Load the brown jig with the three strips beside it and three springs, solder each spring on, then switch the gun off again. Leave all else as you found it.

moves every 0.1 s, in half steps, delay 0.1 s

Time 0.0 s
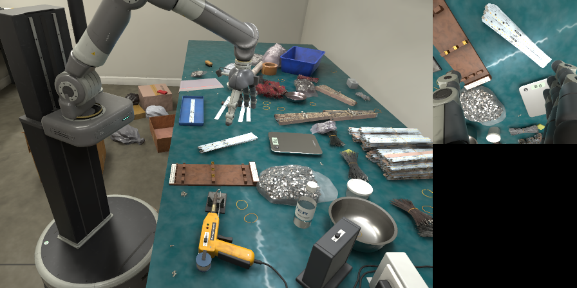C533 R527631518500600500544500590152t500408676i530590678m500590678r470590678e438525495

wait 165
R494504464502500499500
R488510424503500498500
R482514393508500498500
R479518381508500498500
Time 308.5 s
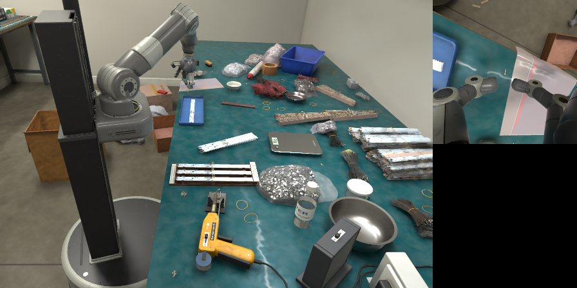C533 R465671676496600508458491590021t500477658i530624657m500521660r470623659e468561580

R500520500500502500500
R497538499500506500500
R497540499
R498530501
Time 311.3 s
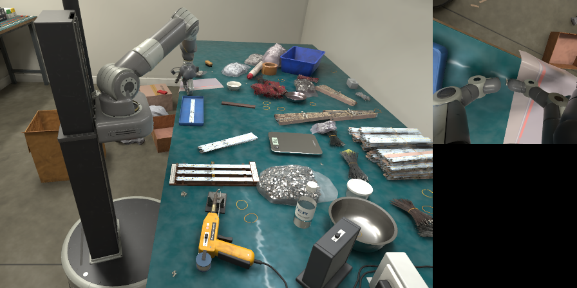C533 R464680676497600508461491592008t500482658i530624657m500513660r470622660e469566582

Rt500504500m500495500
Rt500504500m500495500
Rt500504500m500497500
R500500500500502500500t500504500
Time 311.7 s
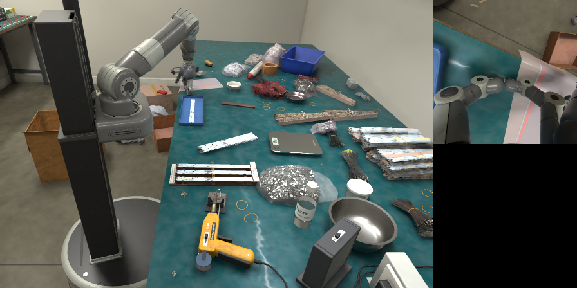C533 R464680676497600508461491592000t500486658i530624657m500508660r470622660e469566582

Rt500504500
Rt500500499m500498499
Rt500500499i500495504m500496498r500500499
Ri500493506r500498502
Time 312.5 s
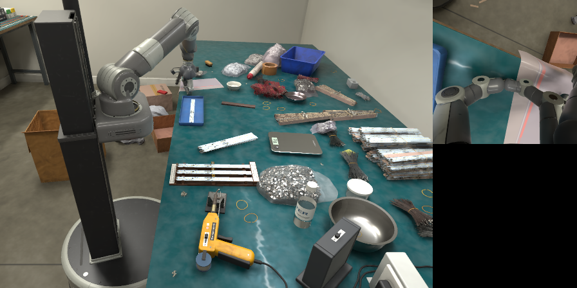C533 R464680676497600508461491592000t500487658i530615665m500507660r470616665e469566583

hold
Ri500498501
Rr500498501
Ri500501500m500497498
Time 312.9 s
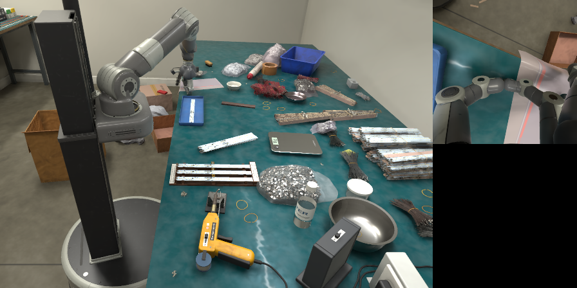C533 R464680676497600508461491592000t500487658i530611667m500507660r470616664e469566583

Rt500501500i500507495m500500499r500503497
Rt500499500i500510493m500503500r500508494
Rt500494500i500510492m500508500r500509493
Rt500495500i500507494
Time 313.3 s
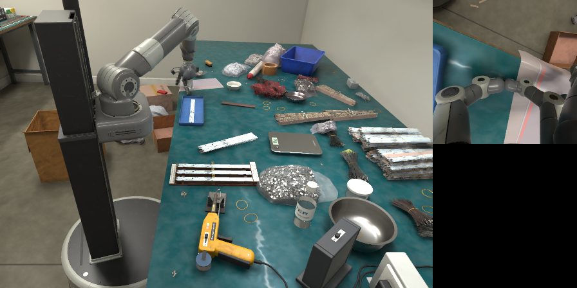C533 R464680676497600508461491592000t500487658i530619662m500509660r470621660e469566583

Rt500495500i500504496r500502498
Rr500502498
Ri500502499m500501500r500503497
Rt500498501
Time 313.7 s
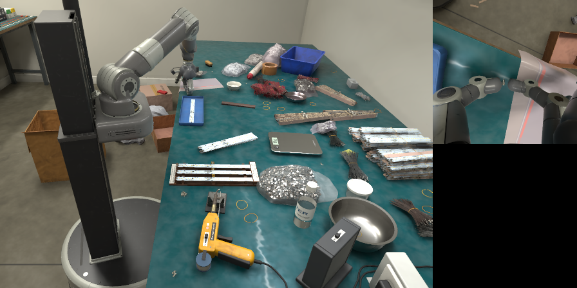C533 R464680676497600508461491592010t500482657i530624657m500515660r470622659e469566583

Rt500499501
Rr500504496
hold
hold
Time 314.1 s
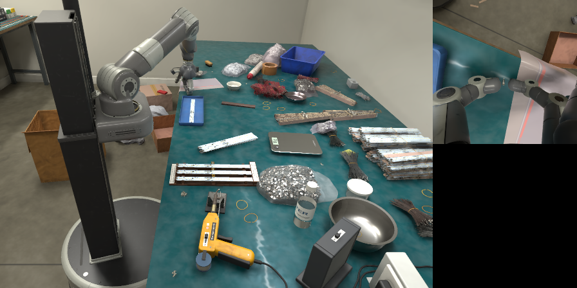C533 R464680676497600508461491592011t500481658i530625657m500515660r470622659e469566583

hold
Rt500500501
hold
hold
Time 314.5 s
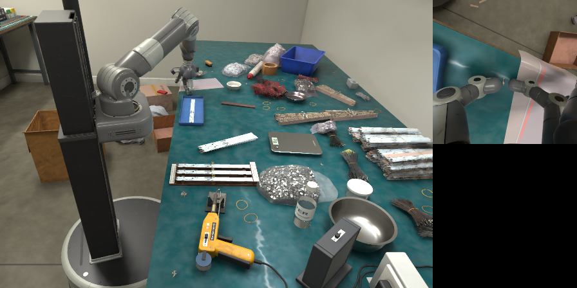C533 R464680676497600508461492592011t500481658i530625657m500515660r470622659e469566583

hold
Rt500500501
hold
hold
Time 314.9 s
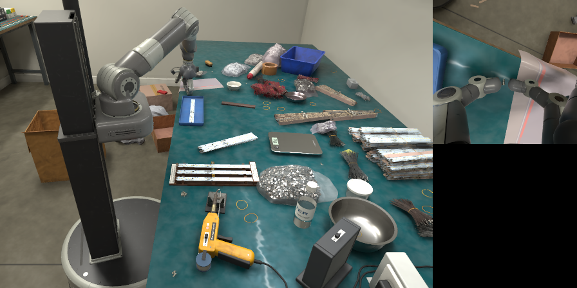C533 R464680676497600508461492592010t500482658i530625657m500515660r470622659e469566583

R500502500
hold
hold
R498500501
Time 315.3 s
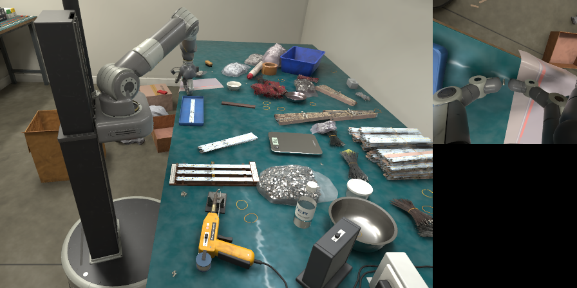C533 R464680676497600508461492592010t500482658i530625657m500515660r470622659e469566583

R498496501
R498498501e506504499
R500502500
Rt500501499
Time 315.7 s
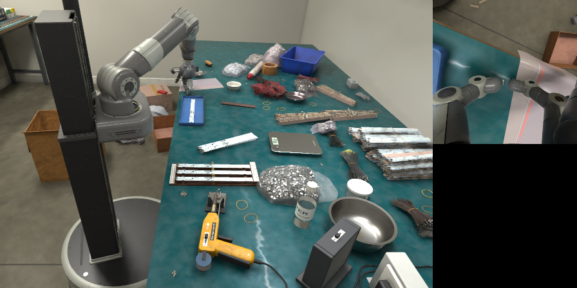C533 R464680676497600508461492592011t500482659i530625657m500515660r470622659e469566582

hold
hold
hold
hold
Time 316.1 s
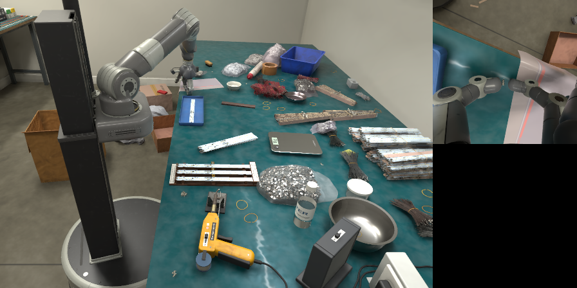C533 R464680676497600508461492592010t500482658i530625657m500515660r470622659e469566582

Rt500505500m500495500r500503498
hold
Rm500495500
Rt500504500m500495500
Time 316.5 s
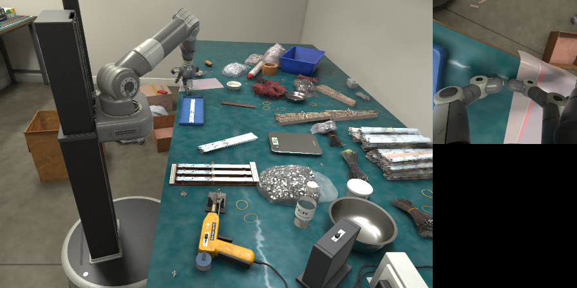C533 R464680676497600508461491592002t500486658i530625657m500512660r470624658e469566582

Rt500504500m500496500
Rt500504500m500497500
Rt500501499i500499501m500497498r500499501
Rt500501499i500496504m500495498r500494505
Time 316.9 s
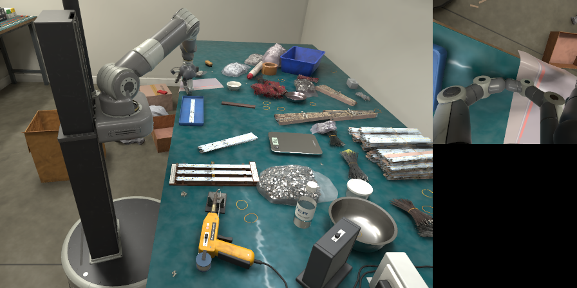C533 R464680676497600508461491592000t500489658i530625657m500509661r470625657e469566582

Ri500495505r500493506
Ri500494505m500496498r500492506
Rr500492506
Ri500497502r500493505
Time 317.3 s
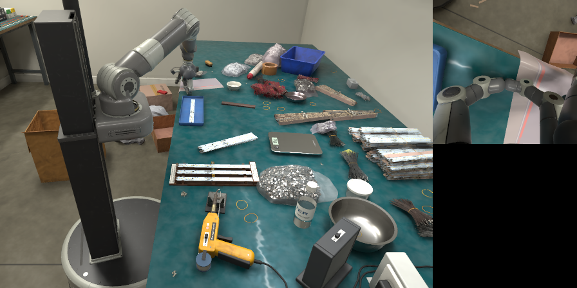C533 R464680676497600508461491592000t500488658i530618662m500508661r470617663e469566582

Ri500496503
Ri500496503
Ri500496503
Rr500499501
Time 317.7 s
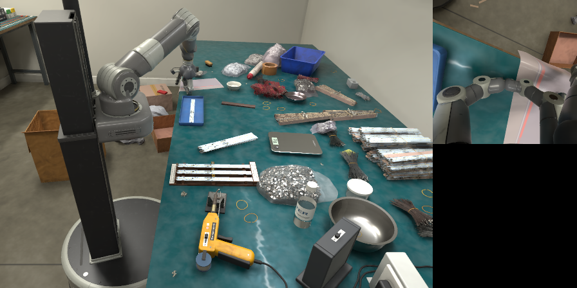C533 R464680676497600508461491592000t500488658i530615665m500508660r470612667e469566582

hold
hold
hold
hold
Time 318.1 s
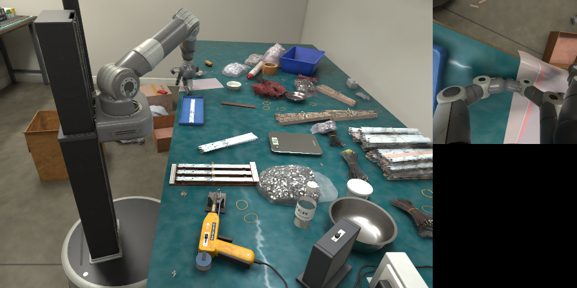C533 R464680676497600508461491592000t500488658i530613667m500508660r470611668e469566582

hold
hold
hold
hold
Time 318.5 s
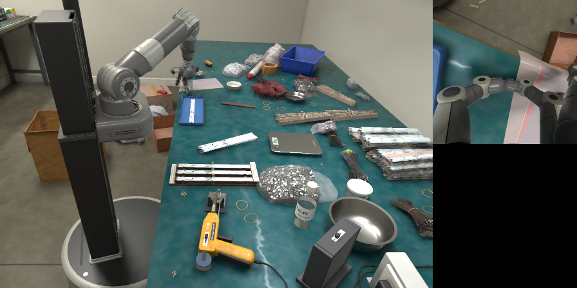C533 R464680676497600508461491592000t500488658i530612667m500508660r470611668e469566582

hold
hold
hold
hold
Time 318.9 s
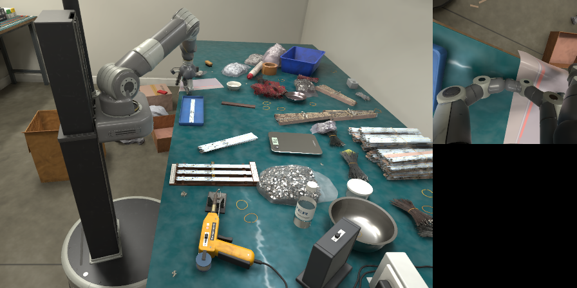C533 R464680676497600508461491592000t500488658i530612667m500508660r470611668e469566582

hold
hold
hold
hold
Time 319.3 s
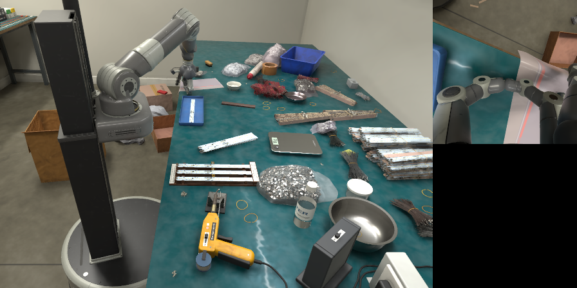C533 R464680676497600508461491592000t500488658i530612667m500508660r470611668e469566582

hold
hold
hold
hold
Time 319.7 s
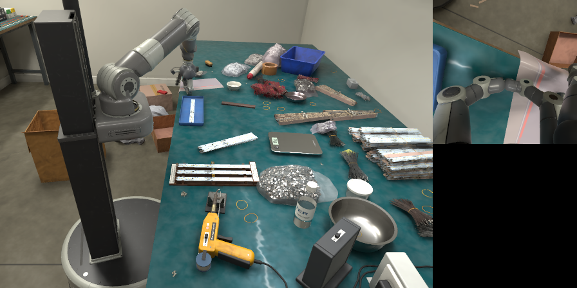C533 R464680676497600508461491592000t500488658i530612667m500508660r470611668e469566582

hold
R500474500
R500446500
R500424500
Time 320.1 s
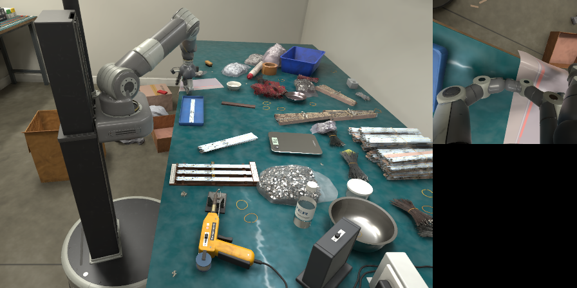C533 R464676676497600508461491592000t500488658i530612667m500508660r470611668e469563581

R500416496
R503414485500510500500
R506420465500524500500
R511446437498544501500
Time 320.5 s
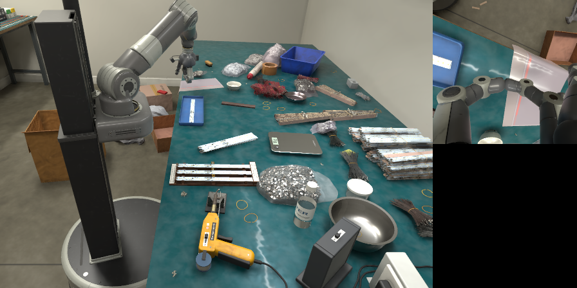C533 R464658673498600509467491594000t500488658i530612667m500508660r470611668e467551574

R515474416498560501500
R516492406500566500500e494436435
R515496404500566500500
R517498403498566501500
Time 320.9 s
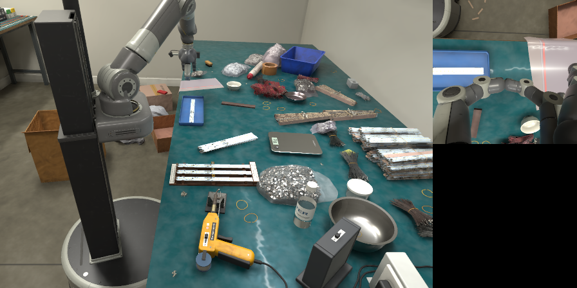C533 R467653655502600510511490599000t500488658i530612667m500508660r470611668e464536560

R518500405498568501500
R516500406498568501500
R516500406498566501500
R516500406498566501500
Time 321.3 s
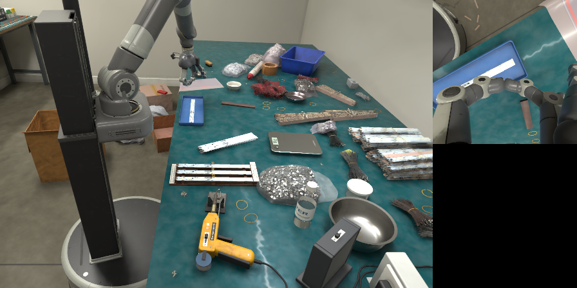C533 R471653634506600508558490581000t500488658i530612667m500508660r470611668e457525548

R516500406498566501500
R518498405498566501500
R516498406498566501500
R516500406498566501500
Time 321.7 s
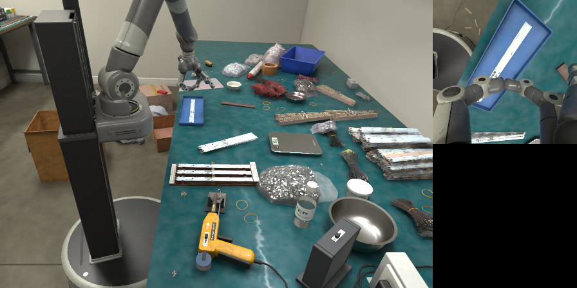C533 R475653613508600504591491541000t500488658i530612667m500508660r470611668e448517539

R517500408500566500500
R517500408500566500500
R516500406498566501500
R518500405498566501500
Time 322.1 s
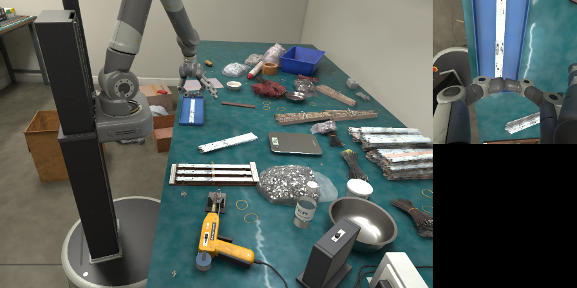C533 R479653593509600500599491491000t500488658i530612667m500508660r470611668e440512531

R519500407497566499500
R516500406497566499500
R516500406498566501500
R518500405498564501500
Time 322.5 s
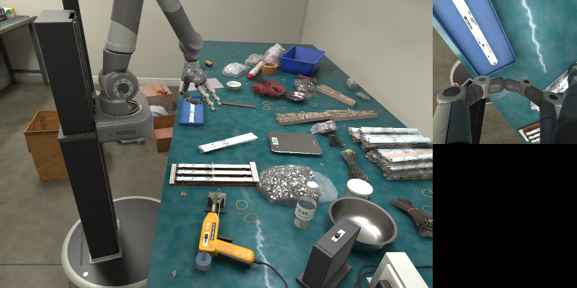C533 R482653572507600496582492444000t500488658i530612667m500508660r470611668e434510524

R519500407497566499500
R519498407497566499500
R518500405498566501500
R518500405500566500500
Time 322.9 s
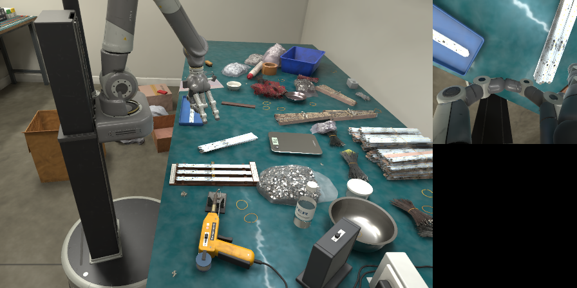C533 R486653553504600493550492414000t500488658i530612667m500508660r470611668e431509520

R516500406499566498500
R518498405497566499500
R518500405498566501500
R519500407498564501500
